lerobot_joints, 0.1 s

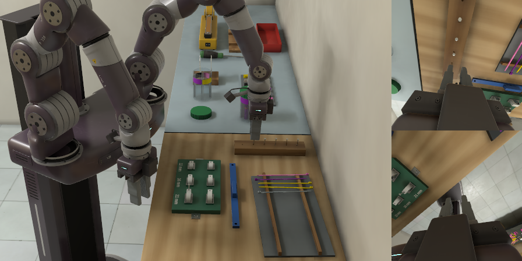R joints -5 -7 35 123 1 28 4, 307 -167 117, 0 1 -100, 0 -100 -1, 24. L joints 23 21 22 110 -2 29 9, 369 325 73, -4 1 -100, 50 -87 -2, 20. Torso joints 658. Base. Camera 1016 -1020 920, -47 73 -49, 84 54 0
{"right_j1.pos": -4.8, "right_j2.pos": -7.1, "right_j3.pos": 35.2, "right_j4.pos": 123.5, "right_j5.pos": 0.6, "right_j6.pos": 28.1, "right_j7.pos": 4.2, "right_grip.pos": 26, "left_j1.pos": 22.9, "left_j2.pos": 20.7, "left_j3.pos": 22.3, "left_j4.pos": 110.0, "left_j5.pos": -2.5, "left_j6.pos": 28.9, "left_j7.pos": 9.4, "left_grip.pos": 21, "t1.pos": 658.0, "forward.pos": 0.0, "left.pos": 0.0, "turn_left.pos": 0.0}

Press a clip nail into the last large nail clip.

{"right_j1.pos": -4.8, "right_j2.pos": -7.1, "right_j3.pos": 35.2, "right_j4.pos": 123.5, "right_j5.pos": 0.5, "right_j6.pos": 28.1, "right_j7.pos": 4.3, "right_grip.pos": 26, "left_j1.pos": 24.7, "left_j2.pos": 22.3, "left_j3.pos": 22.1, "left_j4.pos": 108.2, "left_j5.pos": -4.3, "left_j6.pos": 29.1, "left_j7.pos": 9.1, "left_grip.pos": 21, "t1.pos": 658.1, "forward.pos": -0.1, "left.pos": -0.2, "turn_left.pos": 0.0}
